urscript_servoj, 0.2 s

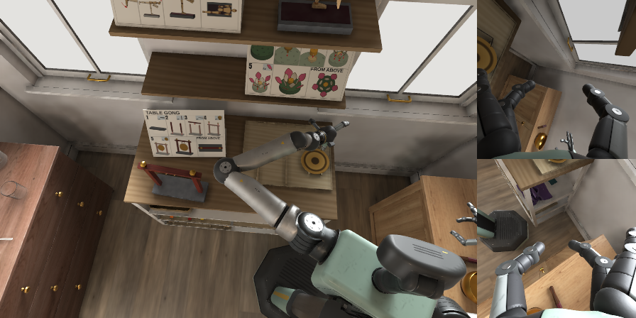R joints 119 81 -117 112 -59 30 127, 489 -307 311, 17 60 -78, 98 -2 20, 38, tips 0 -29 145, 23 102 129, 0 27 147, -23 100 131. L joints 59 88 -53 129 -39 -13 -83, 578 307 388, 78 -33 -53, 45 -28 85, 79, tips 0 53 145, 23 -102 129, 0 -43 147, -23 -102 129. Torso joints 815. Base. Camera -164 347 1479, 33 22 -92, 55 -84 0
servoj([2.0754, 1.4121, -2.0352, 1.9522, -1.0298, 0.5184, 2.2092]) # right
rq_move(178) # right
set_thumb([0.000, -0.029, 0.145]) # right
set_index([0.023, 0.102, 0.129]) # right
set_middle([0.000, 0.027, 0.147]) # right
set_ring([-0.023, 0.100, 0.131]) # right
servoj([1.0234, 1.5432, -0.9170, 2.2560, -0.6804, -0.2307, -1.4450]) # left
rq_move(96) # left
set_thumb([0.000, 0.053, 0.145]) # left
set_index([0.023, -0.102, 0.129]) # left
set_middle([0.000, -0.043, 0.147]) # left
set_ring([-0.023, -0.102, 0.129]) # left
set_torso([0.815])
set_base([0.000, 0.000, 0.0000])

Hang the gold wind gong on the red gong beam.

rq_move(177) # right
set_ring([-0.023, 0.104, 0.128]) # right
servoj([0.9750, 1.4717, -0.9501, 2.2542, -0.6418, -0.4384, -1.2647]) # left
rq_move(134) # left
set_thumb([0.000, 0.044, 0.145]) # left
set_middle([0.000, -0.031, 0.147]) # left
set_base([0.000, 0.000, -0.0004])
